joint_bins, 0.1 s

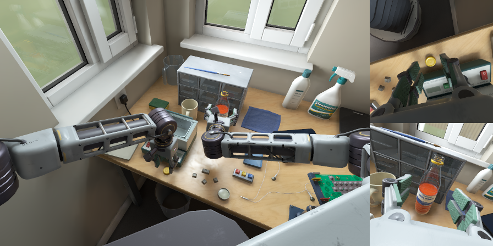R joints 35 57 -71 108 -22 -84 -73, 607 -392 150, 77 -58 -26, -60 -80 0, 92. L joints 75 4 -104 77 -103 73 -149, 505 -107 64, 0 1 -100, 71 70 1, 50. Torso joints 389. Camera 101 -31 734, 63 -24 -73, -36 -93 0

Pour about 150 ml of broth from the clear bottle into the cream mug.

129 125 128 119 127 134 130 210 125 126 126 124 126 125 127 113 128
